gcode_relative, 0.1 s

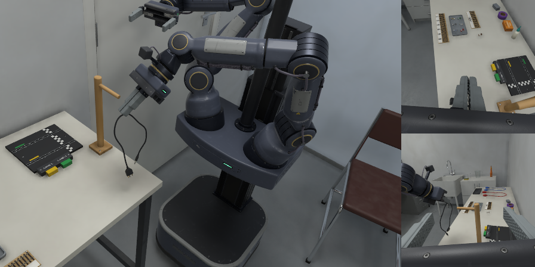R 216 -332 373, 96 27 -7, 27 -96 -1, 110. L 500 -132 268, 71 -20 -68, -27 -96 0, 2. Camera 992 385 790, -68 -39 -63, -59 79 16

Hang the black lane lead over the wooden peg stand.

T2 G91 G1 X-10.6 Y-4.7 Z7.1 A-0.2 B0.2 C0.6 S0.8
